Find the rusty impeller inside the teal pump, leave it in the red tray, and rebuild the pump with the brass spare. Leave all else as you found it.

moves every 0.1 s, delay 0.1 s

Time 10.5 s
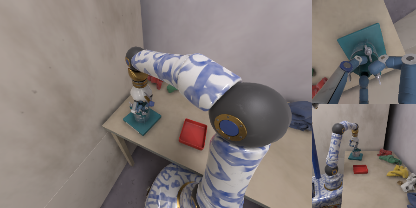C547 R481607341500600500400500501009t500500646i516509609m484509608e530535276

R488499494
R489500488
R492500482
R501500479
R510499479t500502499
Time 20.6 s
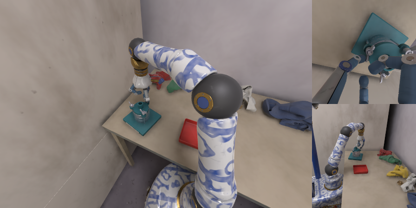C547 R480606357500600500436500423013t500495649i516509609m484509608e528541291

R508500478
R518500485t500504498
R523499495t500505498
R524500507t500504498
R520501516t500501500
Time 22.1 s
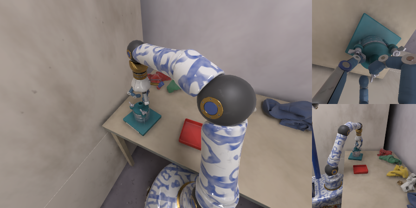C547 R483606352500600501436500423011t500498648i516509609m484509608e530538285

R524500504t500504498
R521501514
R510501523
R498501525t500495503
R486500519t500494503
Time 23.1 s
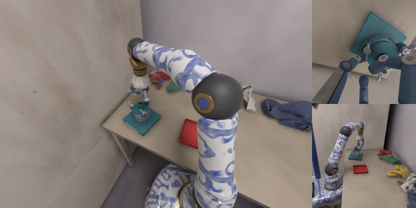C547 R480606356500600500436500423012t500495649i516509609m484509608e528541290

R514499481t500504497
R521500489t500505497
R524500501
R523500511t500502499
R514501521
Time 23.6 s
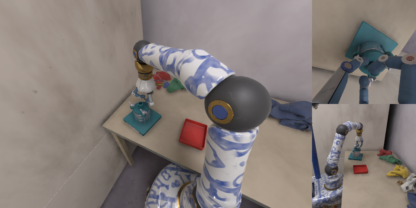C547 R489605353500600500436500423012t500505644i516509609m484509608e532537284

R501501525t500496502
R489501521t500495503
R480501513t500495503
R476500501t500496502
R479500489t500499501
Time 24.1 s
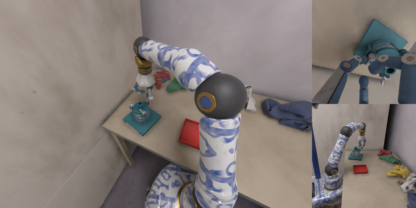C547 R483606361500600500436500423011t500497648i516509609m484509608e529542293

R489499480
R499499477t500502499
R509499482t500502499
R515500488
R515500495
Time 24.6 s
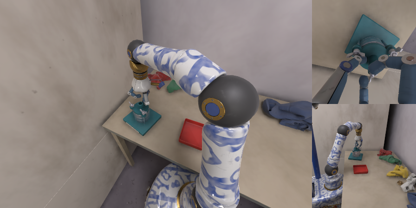C547 R483606351500600500436500423009t500499647i516509609m484509608e530538285

R512499500
R507500502
hold
hold
hold
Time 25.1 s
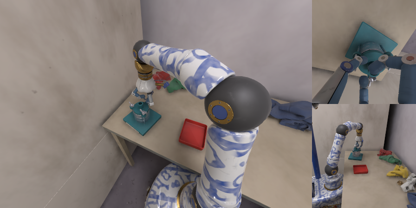C547 R486605351500600500436500423010t500501646i516509609m484509608e531537284

R504500502
R507500504
R509500507
R507500511
R504500515
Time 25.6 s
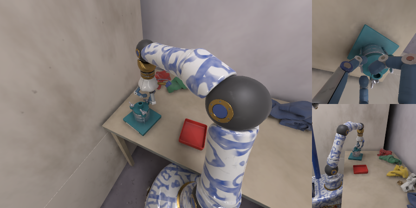C547 R490605354500600500436500423009t500500647i516509609m484509608e532538285

R499500518
R491499516
R486500512
R482500504
R482500498
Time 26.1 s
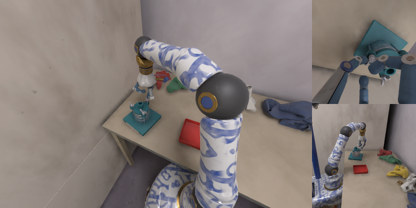C547 R485605361500600500436500423009t500500647i516509609m484509608e529542293

R484499491
R489499486
R496499482
R503500481
R510500484
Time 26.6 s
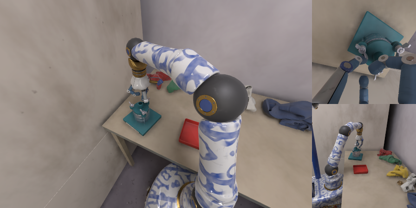C547 R481605354500600500436500423009t500500647i516509609m484509608e529539288

R514499489
R514499496
R512500500
hold
hold
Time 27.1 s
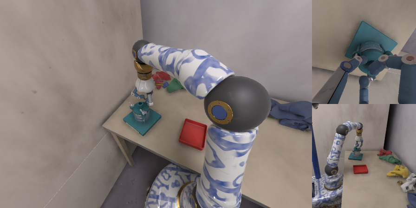C547 R486605351500600500436500423009t500500647i516509609m484509608e531537283

hold
R501492501
R499484500500499500500
R493483498500494500500
R485486497500487500500
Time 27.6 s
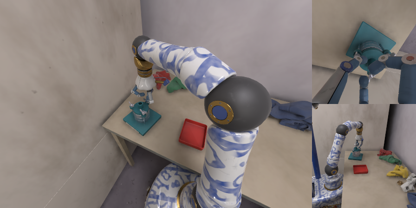C547 R485600351500600500438500421009t500500647i516509609m484509608e531537284

R475490496500474500500
R468494494500463500500
R465498493500458500500
R466500493500459500500
R472500495500468500500
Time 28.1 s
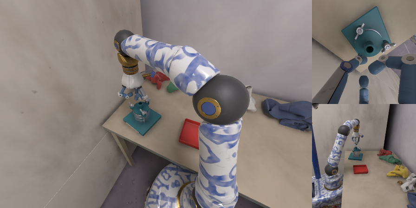C547 R469597348500600500497500400009t500500647i516509609m484509608e526541290

R479500496500479500500
R488500497500490500500
R496500499
hold
hold
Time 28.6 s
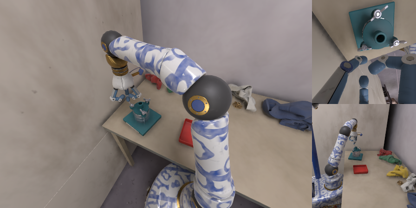C547 R464597348500600500516500401009t500500647i516509609m484509608e523543293

R503503506
R506507512
R507513515
R506517514
R504518509
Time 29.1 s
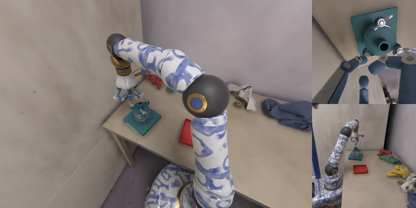C547 R466602353500600500516500401009t500500647i516509609m484509608e524544296

R502515504
R497509501
R493503500
R489500497
R488499493
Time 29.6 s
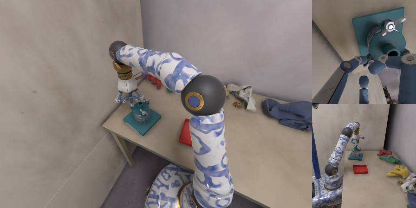C547 R464607353500600500516500401009t500500647i516509609m484509608e523546298

R489499488
R492499482
R501499479t500502499
R511500480
R519499488t500504498
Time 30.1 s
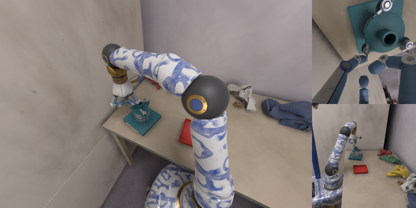C547 R463607345500600500516500401011t500498648i516509609m484509608e524542292

R524499498
R522499511500500500500t500504498
R516500519
R505501524
R492501524
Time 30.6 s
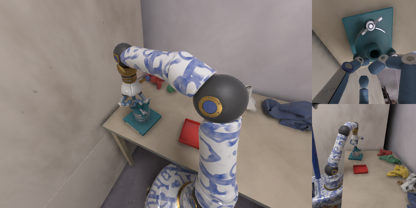C547 R470606350500600500516500401013t500506644i516509609m484509608e527541292

R481501515t500496502
R476501504t500495503
R478500492t500494503
R484500482t500495502
R496499477
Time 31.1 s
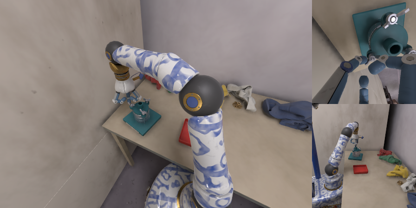C547 R461606350500600500516500401011t500497648i516509609m484509608e522545296

R507499477
R518499486t500502499
R523499495
R522499508t500504499
R518500518t500504499
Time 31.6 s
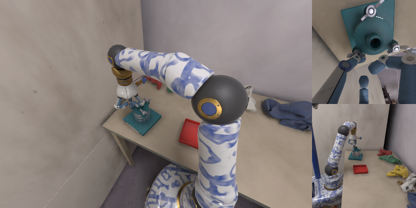C547 R468606345499600501516501401011t500497648i516509609m484509608e528540289

R509501524t500504499
R500502526
R485502519t500497502
R476501508
R477500494t500497501
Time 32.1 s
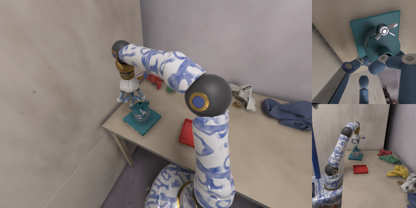C547 R465606354500600500516500401011t500503646i516509609m484509608e524545297

R482500484t500496501
R493499478t500497501
R505499477
R516499483t500502499
R522500492
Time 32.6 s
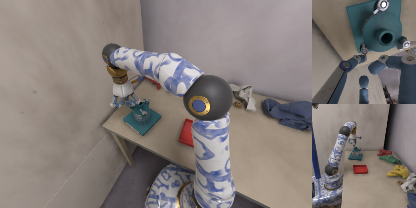C547 R464606345500600501516501401012t500496649i516509609m484509608e525541291

R523500505t500504498
R520499515t500505498
R511500523t500503498
R502501526
R487502521
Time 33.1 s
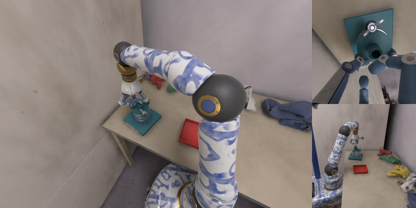C547 R470606351500600500516500401013t500506643i516509609m484509608e527542293

R477501511t500495503
R476500497t500496503
R480500486t500496503
R491499479t500497501
R501499477
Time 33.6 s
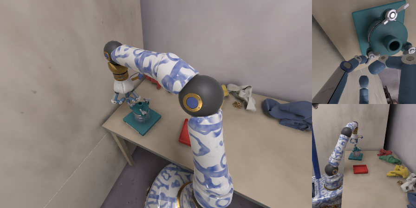C547 R461606349500600500516500401011t500497648i516509609m484509608e523544295

R513499481t500502499
R521500489
R524500502
R521499513t500505498
R513500522t500505498
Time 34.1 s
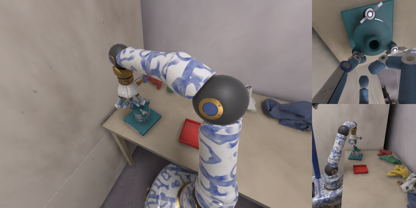C547 R469605346499600500516500401009t500500647i516509609m484509608e528540289

R504501526t500502499
R491502523
R480501513
R476500500t500496502
R478500490t500495502
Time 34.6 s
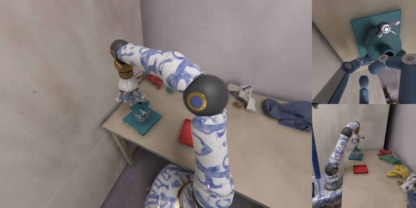C547 R464606353500600500516500401011t500502646i516509609m484509608e523545297

R488500481t500496502
R499499477t500498501
R509499481t500501500
R514499488t500501500
R515499496
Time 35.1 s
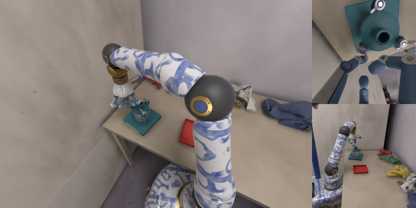C547 R464606344500600500516500401009t500500647i516509609m484509608e525541290

R512499500
R506500502
R502500501
R501500500
hold
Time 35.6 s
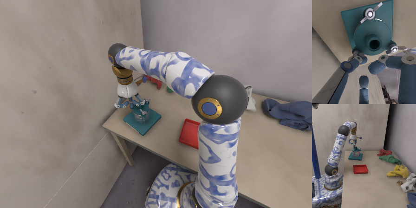C547 R467605344500600500516500401009t500500647i516509609m484509608e527540289

hold
hold
R500492500
R500484500
R500481500
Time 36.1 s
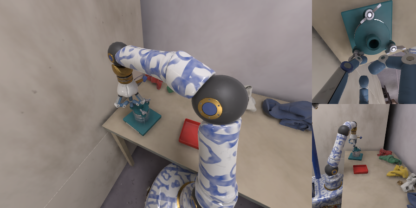C547 R467602344500600500516500401009t500500647i516509609m484509608e527540288

R500483500
R500489500
hold
hold
hold
Rt500496501i501501503m499501503
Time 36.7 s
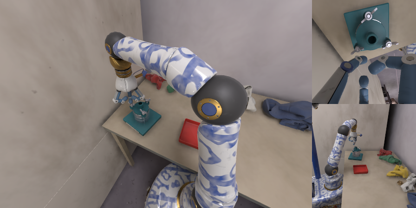C547 R467597344500600500516500401009t500500647i516509609m484509608e527540288

Rt500476507i509505521m492505521
Rt500447507i529517537m471517537
Rt500437502i543525534m457525534
Rt500447495i545526517m455526517
Rt500466491i529517502
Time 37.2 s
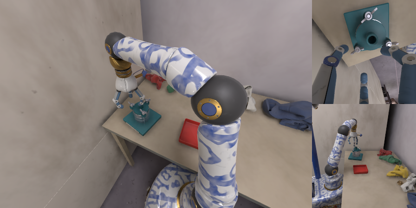C547 R467598344500600500516500401116t500435653i557533649m443533649e527540288

Rt500483494i514508498m486508498
hold
hold
R499500503500515500500t500506500i495497500m504498500
R498500506500531500500t500512500i490494500m510495500
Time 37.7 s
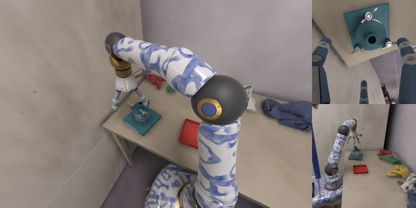C547 R467598345500600500508500400142t500420647i570540647m430540647e526540289

R497501508500540500500t500512500m510495500
R498501507500541501500t500509499i492495499m509495499
R498501507500540501500t500506499i491495499m509495499
R498501507500536500500t500505500i491495500m509494500
R498501505500523500500t500505500i490494500m510494500
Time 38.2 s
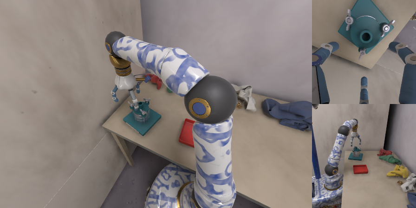C547 R466598349500600500441500419111t500435646i554531647m446532647e523542291

Rt500506500i489494500m510494500
Rt500507500i490494500m510494500
Rt500508500i490494500m510494500
Rt500508500i490494500m510494500
Rt500509500i490494500m510494500
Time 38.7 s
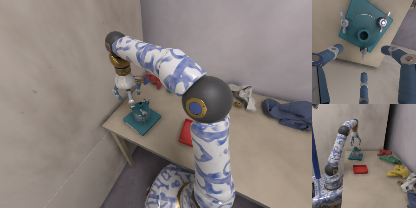C547 R466598349500600500435500424081t500446647i540523647m461523647e522542291

R501501500500497500500t500502500i495498500m504497500
R501503500500493500500t500503500i495498500m505497500
R500505500500489500500t500505500i495497500m505497500
R500506500500486500500t500505500
R500506500500486500500t500505500i495497500m505497500
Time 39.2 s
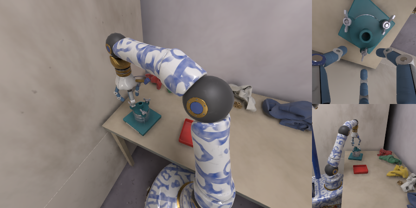C547 R466600349500600500447500415063t500454647i531518647m469518647e523542291

R500505500500488500500t500505500i495497500m505497500
R500505500500492500500t500505500i495497500m505497500
R500506500t500505500i495497500m505497500
R500506500t500505500i495497500m505497500
R500505500t500505500i495497500m505497500
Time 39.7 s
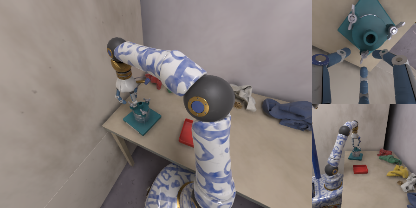C547 R466603349500600500458500409047t500461647i524514647m476514647e524542292

R501505500t500505500i495497500m505497500
R501505500t500505500i495497500m505497500
R500506500t500505500i495497500m505497500
R500506500t500505500i495497500m505497500
R500504500t500505500i495497500m505497500
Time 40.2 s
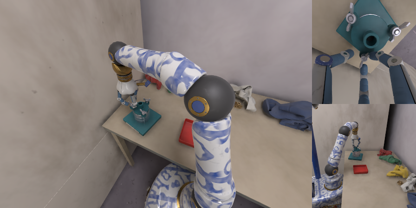C547 R466606349500600500457500410031t500468647i517510647m483509647e524542292

Rt500505500i495497500m505497500
Rt500505500i495497500m505497500
Rt500505500i494497499m501500499
Rt500505500i494496499
Rt500505500i499499499
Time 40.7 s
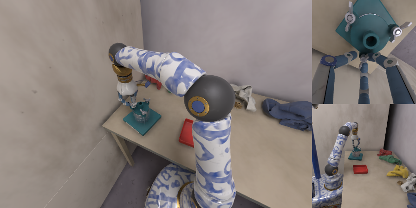C547 R466607349500600500457500410020t500476647i512508648m487508647e524542292

Rt500505500m499500500
Rt500505500
Rt500505500
Rt500505500
Rt500505500
